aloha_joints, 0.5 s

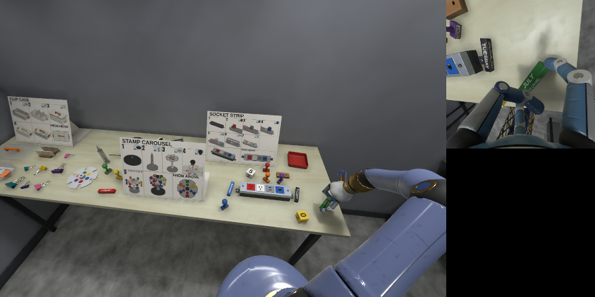R joints 55 57 26 86 -4 40 96, 533 -258 65, 21 25 -94, -64 -70 -33, 73, tips 0 26 97, 47 25 147, -48 25 148. Torso joints 593. Base. Camera 22 160 822, 72 8 -68, 11 -99 0
[0.957, 0.989, 0.461, 1.506, -0.070, 0.700, 1.671, 0.52, 0.000, 0.026, 0.097, 0.047, 0.025, 0.147, -0.048, 0.025, 0.148, 0.593, 0.000, 0.000, 0.000]

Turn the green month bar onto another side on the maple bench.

[0.354, 1.044, 0.014, 1.280, -0.335, 0.962, 2.187, 0.41, 0.000, 0.026, 0.097, 0.038, 0.023, 0.147, -0.040, 0.024, 0.148, 0.593, 0.000, 0.000, 0.000]
